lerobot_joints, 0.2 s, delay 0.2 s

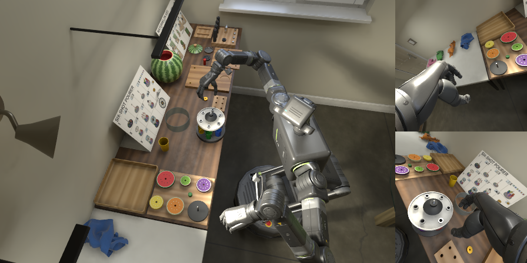R joints 96 90 -56 113 106 -78 17, 415 -366 215, -4 23 -97, 97 25 2, 63, tips 15 8 125, 24 85 126, 6 88 126, -10 40 66, -21 39 60. L joints 126 70 -67 107 90 -103 36, 434 349 320, 0 0 -100, -100 0 0, 33, tips 15 -13 125, 15 -80 126, 6 -43 74, -10 -41 66, -22 -39 59. Torso joints 176. Base. Camera 567 596 1314, -5 -55 -83, -99 13 -3
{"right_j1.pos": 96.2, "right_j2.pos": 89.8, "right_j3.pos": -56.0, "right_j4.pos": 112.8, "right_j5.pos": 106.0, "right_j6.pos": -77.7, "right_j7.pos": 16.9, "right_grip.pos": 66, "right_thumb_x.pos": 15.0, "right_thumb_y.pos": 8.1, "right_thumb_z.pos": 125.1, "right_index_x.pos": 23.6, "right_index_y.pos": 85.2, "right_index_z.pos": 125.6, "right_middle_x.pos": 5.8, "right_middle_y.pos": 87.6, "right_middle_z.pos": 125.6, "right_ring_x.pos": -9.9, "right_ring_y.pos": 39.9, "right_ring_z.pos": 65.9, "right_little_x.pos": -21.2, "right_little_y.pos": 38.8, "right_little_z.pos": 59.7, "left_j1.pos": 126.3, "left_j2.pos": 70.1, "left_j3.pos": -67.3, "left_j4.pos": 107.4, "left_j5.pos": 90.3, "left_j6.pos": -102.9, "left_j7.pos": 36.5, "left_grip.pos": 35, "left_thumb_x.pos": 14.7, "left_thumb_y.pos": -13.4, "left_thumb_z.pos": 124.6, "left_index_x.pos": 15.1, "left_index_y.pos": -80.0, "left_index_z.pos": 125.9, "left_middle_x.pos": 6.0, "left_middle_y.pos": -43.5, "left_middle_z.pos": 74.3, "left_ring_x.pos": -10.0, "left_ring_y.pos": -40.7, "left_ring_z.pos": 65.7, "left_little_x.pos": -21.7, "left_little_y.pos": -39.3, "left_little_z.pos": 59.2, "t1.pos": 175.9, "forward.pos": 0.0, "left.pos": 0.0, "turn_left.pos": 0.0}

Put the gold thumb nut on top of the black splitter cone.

{"right_j1.pos": 94.8, "right_j2.pos": 98.6, "right_j3.pos": -68.9, "right_j4.pos": 108.2, "right_j5.pos": 103.8, "right_j6.pos": -67.8, "right_j7.pos": -2.2, "right_grip.pos": 45, "right_thumb_x.pos": 14.9, "right_thumb_y.pos": 18.0, "right_thumb_z.pos": 125.1, "right_index_x.pos": 23.6, "right_index_y.pos": 75.2, "right_index_z.pos": 125.7, "right_middle_x.pos": 6.4, "right_middle_y.pos": 76.2, "right_middle_z.pos": 125.6, "right_ring_x.pos": -9.9, "right_ring_y.pos": 40.0, "right_ring_z.pos": 65.3, "right_little_x.pos": -20.9, "right_little_y.pos": 38.7, "right_little_z.pos": 59.8, "left_j1.pos": 126.5, "left_j2.pos": 70.0, "left_j3.pos": -67.2, "left_j4.pos": 107.3, "left_j5.pos": 90.3, "left_j6.pos": -103.2, "left_j7.pos": 36.5, "left_grip.pos": 35, "left_thumb_x.pos": 14.5, "left_thumb_y.pos": -13.5, "left_thumb_z.pos": 124.6, "left_index_x.pos": 15.2, "left_index_y.pos": -79.5, "left_index_z.pos": 125.9, "left_middle_x.pos": 6.1, "left_middle_y.pos": -43.5, "left_middle_z.pos": 74.4, "left_ring_x.pos": -10.0, "left_ring_y.pos": -40.4, "left_ring_z.pos": 65.1, "left_little_x.pos": -21.4, "left_little_y.pos": -39.4, "left_little_z.pos": 59.3, "t1.pos": 174.6, "forward.pos": -0.1, "left.pos": -0.1, "turn_left.pos": 0.0}
